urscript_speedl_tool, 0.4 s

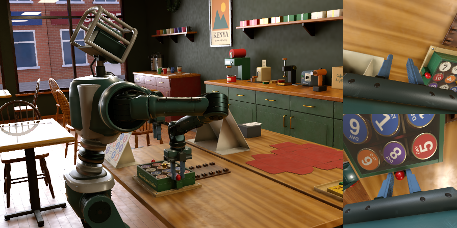R 4 549 1565, -3 100 1, 89 2 45, 30. L -94 470 1964, -1 100 -1, 43 0 -90, 34. Base. Camera 621, -1 18 98, 100 4 0

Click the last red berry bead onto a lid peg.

speedl(in_tool([-0.033, 0.002, -0.161, 0.00, 0.00, 0.00]), a=5) # right
rq_move(186) # right
speedl(in_tool([0.000, 0.000, 0.000, 0.00, 0.00, 0.00]), a=5) # left
rq_move(177) # left
set_base([0.000, 0.000, 0.000])
